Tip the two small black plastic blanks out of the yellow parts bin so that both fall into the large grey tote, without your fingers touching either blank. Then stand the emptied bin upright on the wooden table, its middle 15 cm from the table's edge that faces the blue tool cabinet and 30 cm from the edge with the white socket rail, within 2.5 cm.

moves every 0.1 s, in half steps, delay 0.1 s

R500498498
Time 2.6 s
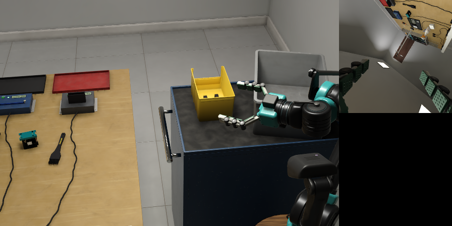C537 R540706539417516553453530417116

R495502505494502501500
R489506515486504503500
R484510528475506508500
R478516540464510512500
R476520548458514514500
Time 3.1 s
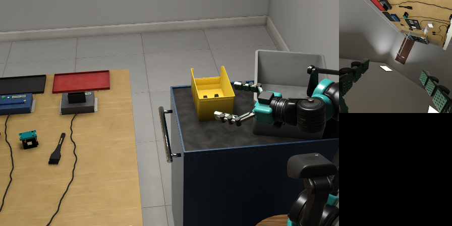C537 R537708543418520554449517416116

R475520553456516514500
R476518557454516515500
R478520556454518515500
R480520556456518514500
R480520556456520516500
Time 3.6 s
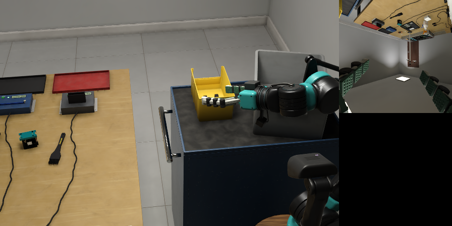C537 R531714559423532555437475427116

R482520557456522516500
R485520559458522514500
R485520559458524514500
R487518558458526516500
R487518558460526515500
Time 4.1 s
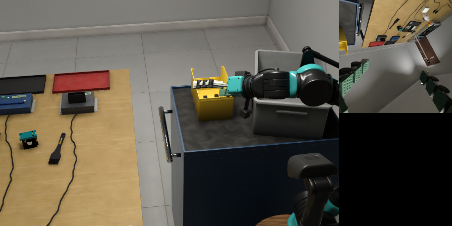C537 R526720575429544555431442458116

R489520558460528515500
R489520560460530515500
R489520560462530513500
R491518559464530512500
R491520559464532514500
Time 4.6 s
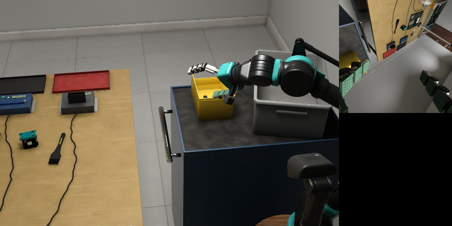C537 R523725591437555554435424501116

R493520559464532514500
R493520561466532514495
R495520561468534513500
R495520559468536513490
R495518559468536511500
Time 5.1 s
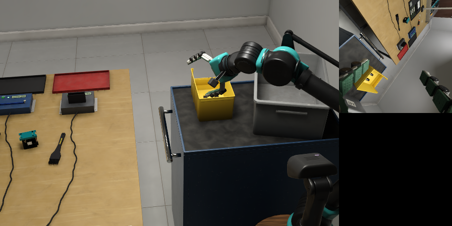C537 R521731608445565553453424544116

R497520560468538511486
R497520560470538513500
R497520560472538512493
R499520560472540511500
R499520560474540510492
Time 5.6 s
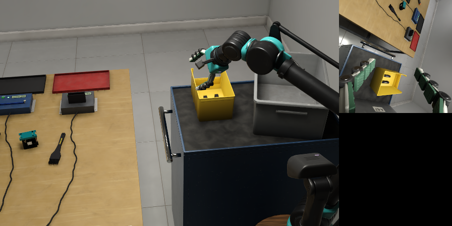C537 R520737624454574550483438577094

R499520560476542512500
R499520558476542512492
R501520557476542512500
R501522559476542510493
R501524559477544509500
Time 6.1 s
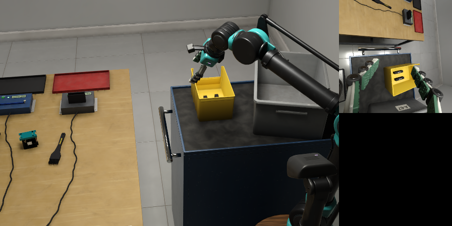C537 R520744641465581547522459588079

R501524557479544509494
R503522557479544509500
R503524557481546508496
R503526557483546508500
R503526557483546508500
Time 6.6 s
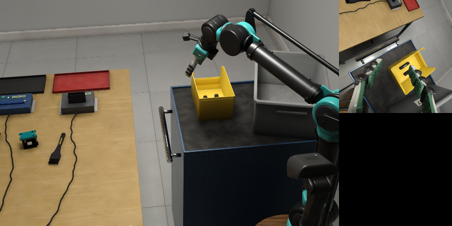C537 R520751657476588542561480577066

R503526557483548508500
R502530555485548507500
R504532552487548507500
R505534550489548507500
R504536546489546505500
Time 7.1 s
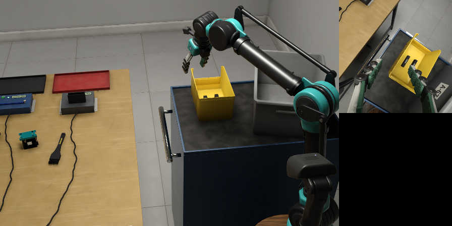C537 R521760672487592537590494544066

R503540540491544504500
R503534530493538504500
R502526518495528503500
R500514508496516501500
hold
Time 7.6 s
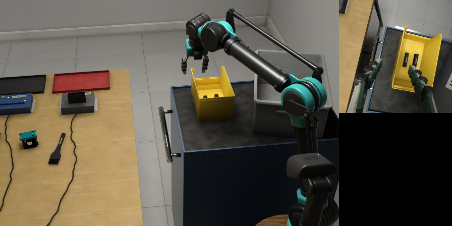C537 R521769681496594533599500512066

hold
hold
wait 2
R503494497
hold
hold
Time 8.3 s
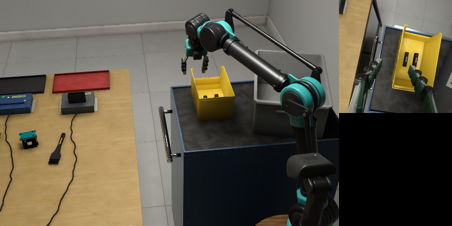C537 R521769681497595532599500511066

hold
R508512498502500502476
R515530501
R514552509500498500500
R508570519
R504582526
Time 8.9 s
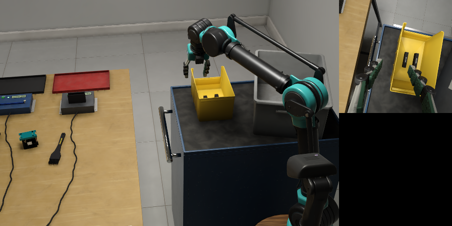C537 R523776682496594533599500512061

R502584528
R500576527
R499562521500500500460
R499546515500500500460
R500530510500500500463
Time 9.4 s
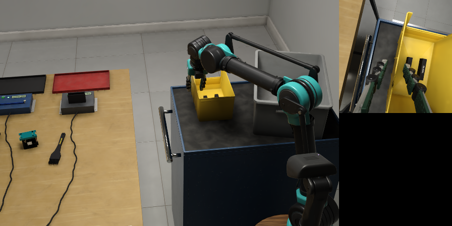C537 R523798689496594533599500512037

R501514504
hold
hold
hold
hold
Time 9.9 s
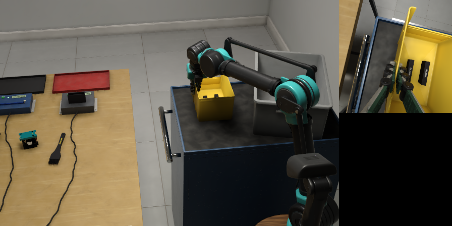C537 R523802690496594533599500512003

R502482500
R502466500
R502450498
R502440498
R503444497
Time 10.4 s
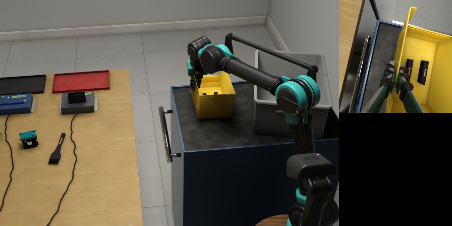C537 R523797691495594533599501512002

R503458497
R502476498
R502490498
hold
hold
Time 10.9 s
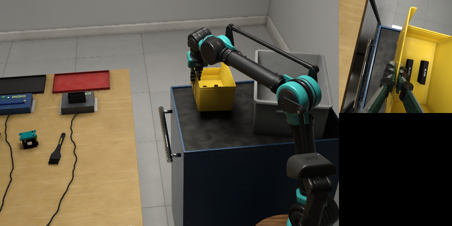C537 R523788691495594533599501512002

R503474497498500502500
R503452497498500509500
R509426496498500517500
R516406496498502525500
R524396497499504531500
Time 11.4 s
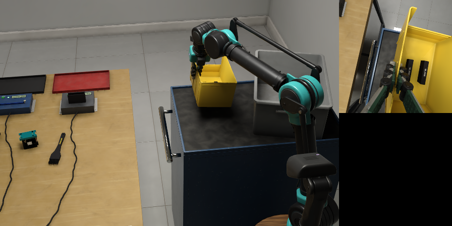C537 R523780690488594531599508512002

R530398497497506533500
R536406498498506535500
R541414501500508535500
R548422502500510535500
R554430502500510535500
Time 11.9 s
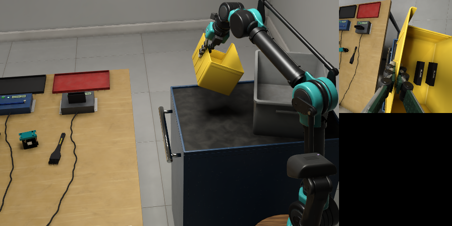C537 R531755690460587530591540506002

R558440501500510535500
R562446502501510533500
R564452502501510533500
R566456499502510534500
R569462499502510534500
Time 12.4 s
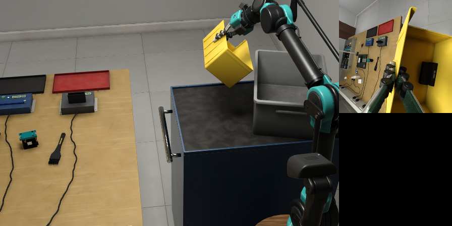C537 R547740692436569535573568498002

R571466498502510534500
R571470496504508534500
R570472494504508534500
R570474492504508534500
R570476490504506534500
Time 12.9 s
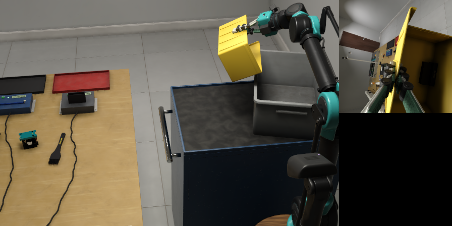C537 R566732691420543542546589495002

R570480490506504536500
R569484488506502536500
R569486488504502536500
R567488489504500536500
R563492488506500538500
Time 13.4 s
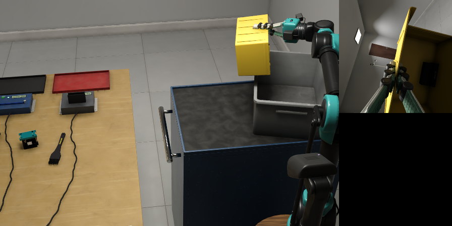C537 R585727689412513546514599498002

R561496488506500538500
R559498489506500536500
R557500491506500536500
R552504492504500536500
R545506492504500534500
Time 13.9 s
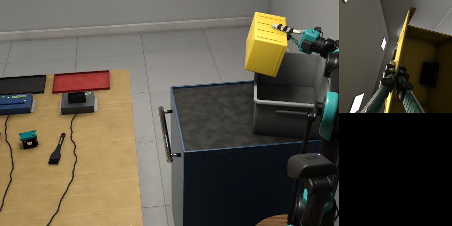C537 R602727686413480546480598504002

R534504494504500526500
R520502496502500516500
R507500496502500508500
R500498498501500504500
R498496498
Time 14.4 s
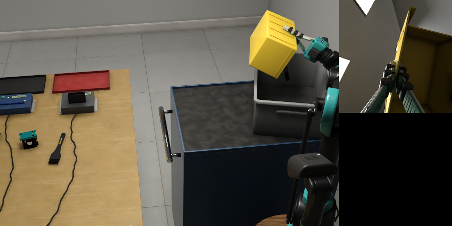C537 R611728685419463545461592506002

hold
hold
hold
R496496499
R494496499
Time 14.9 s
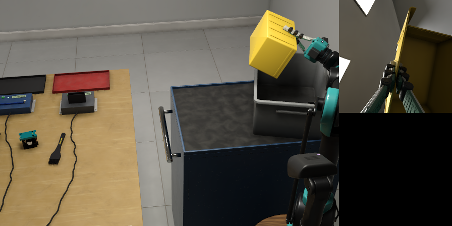C537 R611728685419463545461592506002

hold
hold
hold
R480496492500500498500
R456496485500500492500
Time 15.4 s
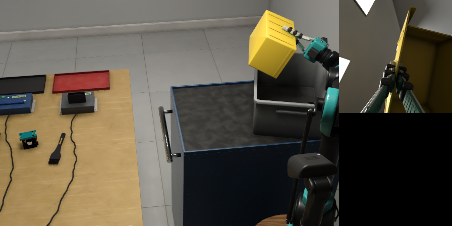C537 R610728685419463545461592506002

R427496478498500484500
R409498471495500479500
R397500464496500474500
R395504460496498472500
R396508458495498468500
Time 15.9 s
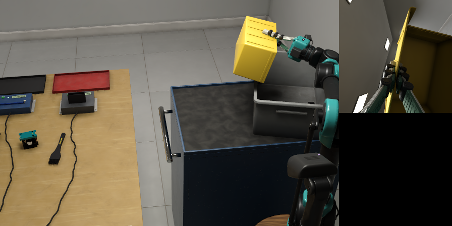C537 R588729678413481546480598504002

R400512455494500466500
R403514452494500464500
R405516452494498464500
R409518451494496464500
R413520452494496464500
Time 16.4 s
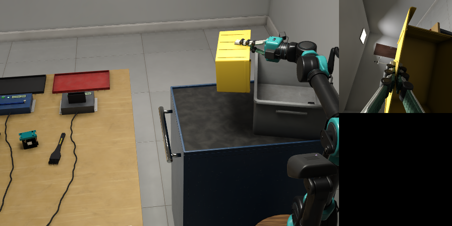C537 R561734667412513546514599498002

R419520451496492464500
R421520452496488466500
R426522453496484466500
R430522454497482468500
R435520455499482467500
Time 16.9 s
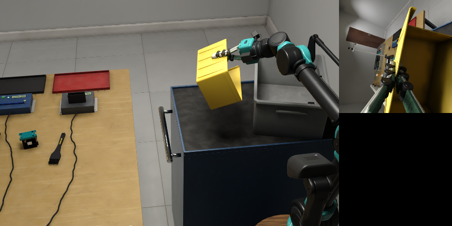C537 R540741655418544537546589498002

R437520457499480469500
R437520459499478469500
R441522458502476471500
R444522459504476472500
R446520459504474472500
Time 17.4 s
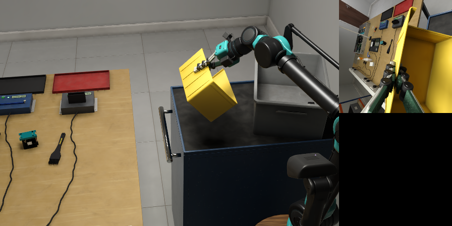C537 R523748644429566523569571510002

R446520461504474472500
R446522461506474474500
R448522461509472475500
R448520461509472477500
R450522460509472477500
